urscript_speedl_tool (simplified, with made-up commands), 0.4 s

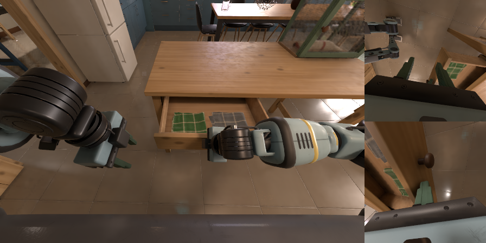R 98 454 235, -17 88 45, -3 45 -89, 0. L -148 319 139, 17 98 9, 3 -9 100, 55. Base. Head 0 52. Camera 1192, 0 79 62, 100 0 0

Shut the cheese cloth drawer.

right: speedl(in_tool([0.007, -0.085, 0.045, 0.09, -0.01, -0.03]), a=5)
right: rq_move(255)
left: speedl(in_tool([0.000, 0.000, 0.000, 0.00, 0.00, 0.00]), a=5)
left: rq_move(127)
set_base([0.000, 0.000, 0.000])
set_head([0.00, 0.00])
